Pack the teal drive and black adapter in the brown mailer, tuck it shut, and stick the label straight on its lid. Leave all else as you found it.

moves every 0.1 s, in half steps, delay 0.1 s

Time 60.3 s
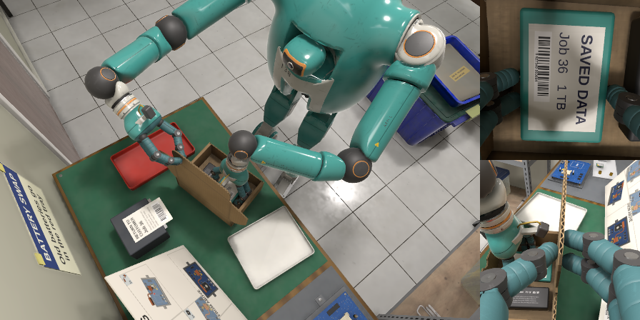C564 R471662335570547446444488418001t500491646i512510648m488507647e460658432 L505720335488598485422500562075t500550646i512457647m488458646e585673336

Rt500514493i500488494m500492495 Lm500494501
Rt500519489i500484492m500488493 Lt500502500m500494501
Lt500502500m500493501
Rt500519490i500484493m500488494
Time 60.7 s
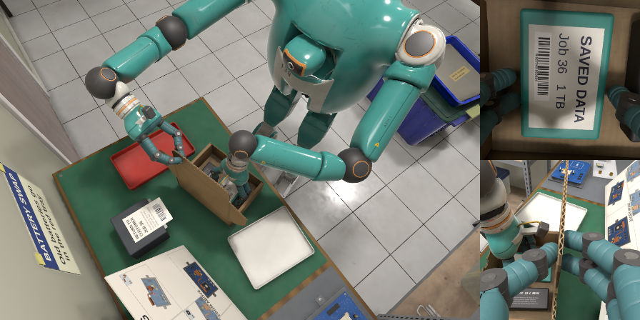C564 R471662335570547446444488418000t500492645i512509647m488506646e460658432 L505720335488598485422500562079t500552646i512454647m488457647e585673336

Lm500493500
R499500501500498500500 Lm500493500
hold
hold
Lm500495500
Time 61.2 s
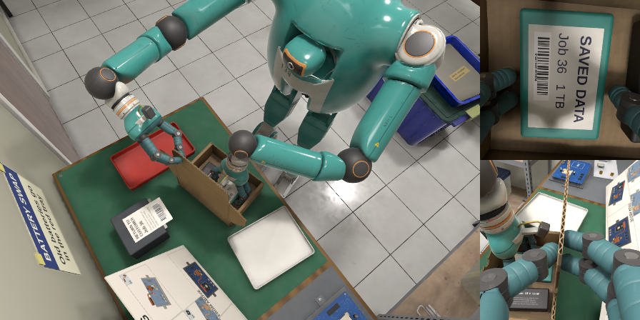C564 R471662335570547446445488418000t500492645i512509647m488506646e460658432 L505720335488598485422500562082t500552646i512454647m488453647e585673336

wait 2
R501500501494500506500 L504486501
R504500507489498511500 L504470504501502501500t500494500i500504500m500501500
R508500511482496515500 L503454508500508506500t500485500i500512500m500510500
R508502514477494520500 L504452513497514508500m500511500
